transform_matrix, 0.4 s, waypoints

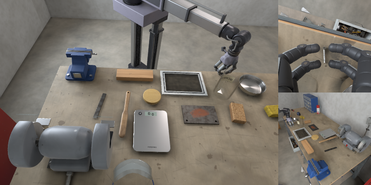R 76 844 27, 0 0 -100, -88 48 0, 14, tips 18 -15 131, 18 15 131, -18 15 131, -18 -15 131. Camera 1013 1024 796, -45 -42 -78, -72 70 4
matrix: -0.479 -0.878 -0.002 0.076 -0.878 0.479 -0.001 0.844 0.002 0.001 -1.000 0.027; gripper: 0.014; thumb: 0.018 -0.015 0.131; index: 0.018 0.015 0.131; middle: -0.018 0.015 0.131; ring: -0.018 -0.015 0.131

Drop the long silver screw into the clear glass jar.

matrix: -0.479 -0.878 -0.002 0.076 -0.878 0.479 -0.001 0.844 0.002 0.001 -1.000 -0.003; thumb: 0.018 -0.016 0.131; ring: -0.018 -0.016 0.131
